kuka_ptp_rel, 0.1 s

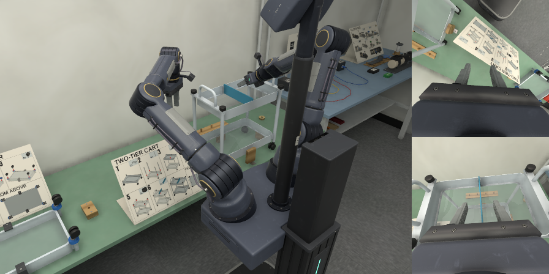R joints 8 6 -9 115 31 3 125, 530 -343 1140, 80 -1 -60, -2 -100 0, 60. L joints 4 53 59 65 123 -98 -104, 543 66 1139, 0 1 -100, -48 87 1, 46. Torso joints 588. Base. Camera -530 707 1791, 67 -51 -55, -61 -79 -1

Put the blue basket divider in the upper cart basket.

R: PTP_REL {A1 -0.51, A2 -0.56, A3 -0.59, A4 0.41, A5 -0.63, A6 0.15, A7 0.52}
R: GRIP(63.1)
